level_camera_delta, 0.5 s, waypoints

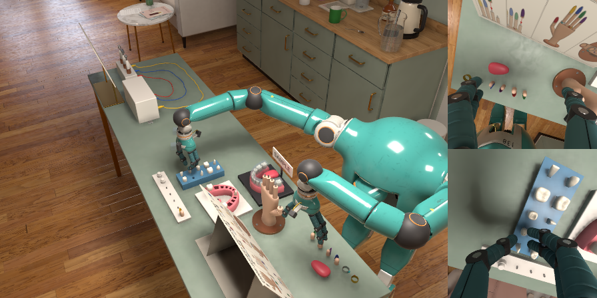R -196 1143 1313, 0 100 0, 78 0 -63, 15, tips 0 -17 146, 12 16 146, -12 15 146. L 210 1049 887, 0 100 0, -70 0 71, 126, tips 0 75 145, 12 -74 147, -12 -74 147. Base. Camera 2039, -3 63 78, 100 4 0

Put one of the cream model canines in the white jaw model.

R500519498500500500499t500502500i500498500m500498500 L500500500
